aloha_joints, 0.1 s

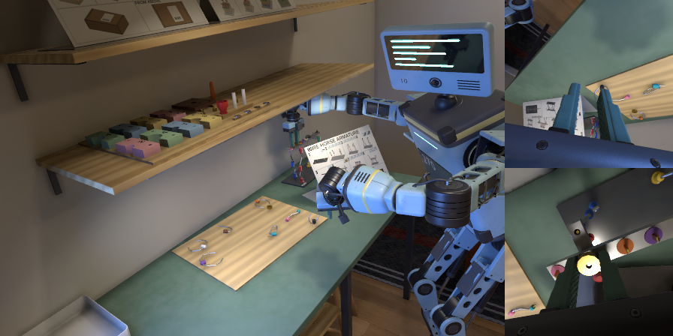R joints 114 63 -87 54 -92 94 42, 527 -616 220, 1 0 -100, -78 -63 -1, 25. L joints 120 43 -99 95 122 -67 125, 504 126 228, -12 -52 -84, 98 -18 -3, 22. Torso joints 442. Base. Camera 759 1227 916, 0 -92 -40, -99 5 -12
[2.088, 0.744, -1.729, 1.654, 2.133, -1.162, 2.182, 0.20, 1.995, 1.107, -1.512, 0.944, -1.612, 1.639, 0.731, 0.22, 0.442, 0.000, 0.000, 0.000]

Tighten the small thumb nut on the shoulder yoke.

[2.088, 0.745, -1.729, 1.653, 2.133, -1.162, 2.181, 0.20, 1.985, 1.098, -1.495, 0.929, -1.620, 1.652, 1.204, 0.00, 0.442, 0.000, 0.000, 0.000]
